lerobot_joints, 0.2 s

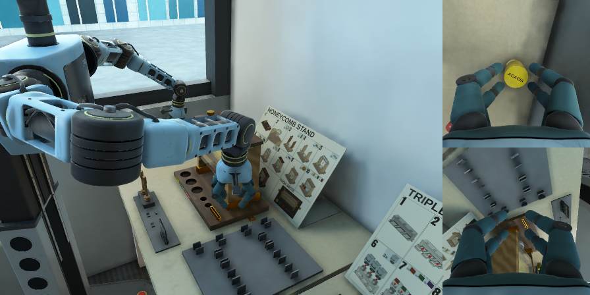R joints 96 52 -110 101 -83 66 52, 484 -197 221, 2 17 -98, -99 11 0, 27, tips 18 -22 131, 19 22 131, -19 22 131, -19 -22 132. L joints 53 77 -90 67 -85 62 105, 342 578 59, -16 1 -99, -42 90 7, 40, tips 19 28 131, 19 -29 131, -19 -29 131, -19 29 131. Torso joints 802. Base. Camera 360 -822 717, 13 87 -48, 99 -15 0
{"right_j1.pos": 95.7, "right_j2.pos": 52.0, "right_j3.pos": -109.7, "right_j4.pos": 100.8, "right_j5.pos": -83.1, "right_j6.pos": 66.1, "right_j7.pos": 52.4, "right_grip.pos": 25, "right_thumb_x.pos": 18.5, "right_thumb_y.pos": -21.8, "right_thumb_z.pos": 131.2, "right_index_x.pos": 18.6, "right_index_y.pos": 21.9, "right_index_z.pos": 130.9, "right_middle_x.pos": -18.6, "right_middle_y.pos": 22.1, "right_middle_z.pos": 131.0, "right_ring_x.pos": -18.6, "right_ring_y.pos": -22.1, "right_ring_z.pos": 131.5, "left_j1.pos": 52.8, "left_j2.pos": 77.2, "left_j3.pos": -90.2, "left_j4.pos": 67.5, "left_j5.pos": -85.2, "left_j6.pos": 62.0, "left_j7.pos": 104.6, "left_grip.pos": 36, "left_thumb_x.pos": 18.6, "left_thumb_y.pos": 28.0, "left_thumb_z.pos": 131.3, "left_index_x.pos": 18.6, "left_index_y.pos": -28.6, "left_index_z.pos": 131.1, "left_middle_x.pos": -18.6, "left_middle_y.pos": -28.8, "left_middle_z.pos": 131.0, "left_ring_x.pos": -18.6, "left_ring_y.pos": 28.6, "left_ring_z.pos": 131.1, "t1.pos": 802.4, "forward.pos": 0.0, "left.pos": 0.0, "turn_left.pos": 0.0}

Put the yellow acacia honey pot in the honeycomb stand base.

{"right_j1.pos": 95.8, "right_j2.pos": 52.0, "right_j3.pos": -109.7, "right_j4.pos": 100.9, "right_j5.pos": -83.1, "right_j6.pos": 66.1, "right_j7.pos": 52.4, "right_grip.pos": 25, "right_thumb_x.pos": 18.5, "right_thumb_y.pos": -21.9, "right_thumb_z.pos": 131.2, "right_index_x.pos": 18.6, "right_index_y.pos": 22.0, "right_index_z.pos": 130.8, "right_middle_x.pos": -18.6, "right_middle_y.pos": 21.6, "right_middle_z.pos": 130.9, "right_ring_x.pos": -18.6, "right_ring_y.pos": -22.2, "right_ring_z.pos": 131.5, "left_j1.pos": 54.7, "left_j2.pos": 76.4, "left_j3.pos": -94.5, "left_j4.pos": 66.7, "left_j5.pos": -84.0, "left_j6.pos": 59.4, "left_j7.pos": 104.5, "left_grip.pos": 16, "left_thumb_x.pos": 18.5, "left_thumb_y.pos": 15.9, "left_thumb_z.pos": 131.3, "left_index_x.pos": 18.6, "left_index_y.pos": -16.6, "left_index_z.pos": 131.1, "left_middle_x.pos": -18.6, "left_middle_y.pos": -16.8, "left_middle_z.pos": 131.0, "left_ring_x.pos": -18.6, "left_ring_y.pos": 16.6, "left_ring_z.pos": 131.1, "t1.pos": 802.3, "forward.pos": 0.0, "left.pos": -0.1, "turn_left.pos": 0.0}
